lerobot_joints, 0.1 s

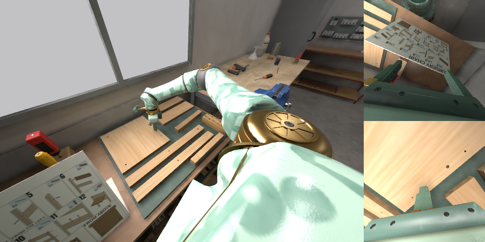R joints 98 53 -117 77 -103 72 -45, 538 -396 62, 3 3 -100, 73 -68 1, 0. L joints 137 33 -110 89 160 -114 90, 493 177 402, 0 0 -100, 0 100 0, 110. Torso joints 302. Base. Head -56 42. Camera 125 -68 574, 41 -61 -67, -83 -56 0
{"right_j1.pos": 98.0, "right_j2.pos": 53.1, "right_j3.pos": -116.8, "right_j4.pos": 77.3, "right_j5.pos": -103.1, "right_j6.pos": 71.8, "right_j7.pos": -44.6, "right_grip.pos": 0, "left_j1.pos": 137.3, "left_j2.pos": 32.5, "left_j3.pos": -109.8, "left_j4.pos": 89.0, "left_j5.pos": 159.6, "left_j6.pos": -114.4, "left_j7.pos": 89.6, "left_grip.pos": 100, "t1.pos": 302.3, "forward.pos": 0.0, "left.pos": 0.0, "turn_left.pos": 0.0, "pan.pos": -56.0, "tilt.pos": 42.3}

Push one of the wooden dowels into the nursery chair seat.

{"right_j1.pos": 97.5, "right_j2.pos": 53.0, "right_j3.pos": -116.8, "right_j4.pos": 76.9, "right_j5.pos": -102.8, "right_j6.pos": 71.4, "right_j7.pos": -44.7, "right_grip.pos": 0, "left_j1.pos": 137.3, "left_j2.pos": 32.3, "left_j3.pos": -109.8, "left_j4.pos": 88.8, "left_j5.pos": 159.6, "left_j6.pos": -114.5, "left_j7.pos": 89.6, "left_grip.pos": 100, "t1.pos": 302.1, "forward.pos": -0.1, "left.pos": 0.0, "turn_left.pos": 0.0, "pan.pos": -55.9, "tilt.pos": 42.3}
